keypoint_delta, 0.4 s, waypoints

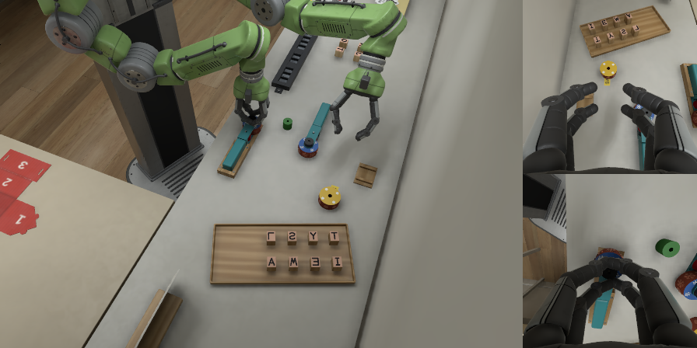R -25 821 756, -1 100 -1, 98 0 -19, 0, tips 19 -5 146, 18 2 143, -18 7 147, -18 -1 144. L 216 725 622, -24 78 -57, -93 0 38, 36, tips 18 26 147, 18 -26 146, -18 -26 147, -18 26 146. Base. Camera 874, 0 83 56, 100 0 0

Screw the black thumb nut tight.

R499502500494499501507499499t499488499i500515502m500509499r500484502 L500500500496500502504500498t500500500i500500501m500500500r500500500 B500500500
